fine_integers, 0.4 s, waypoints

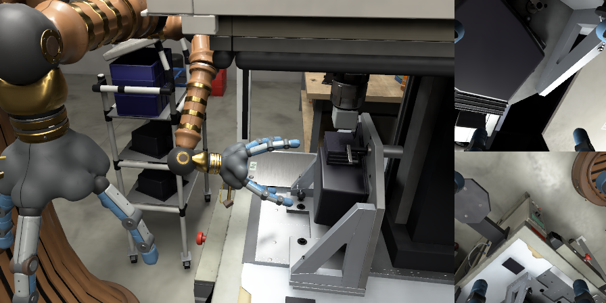R 514 -507 1321, 0 0 -100, 0 100 0, 195, tips 0 -110 179, 109 0 179, 0 109 179, -109 0 179. L 805 51 1121, 96 24 -17, -24 30 -92, 195, tips 0 110 179, 110 0 179, 0 -110 179, -110 0 179. Camera 789 -870 1701, -13 86 -50, 99 14 -1
51421,-50661,132119,-9,-31388,7,19540,0,-10957,17894,10936,-11,17900,0,10937,17900,-10937,-12,17899,80461,5089,112098,-11970,13362,-7077,19540,0,10975,17883,10983,1,17879,0,-10978,17881,-10981,2,17880

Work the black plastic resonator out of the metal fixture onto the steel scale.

51421,-50716,132218,-4,-31407,16,19540,0,-10956,17894,10934,-12,17901,0,10935,17901,-10935,-12,17901,85409,479,111675,-7782,14376,-7494,19540,0,10978,17881,10882,0,17880,0,-10879,17881,-10882,0,17880
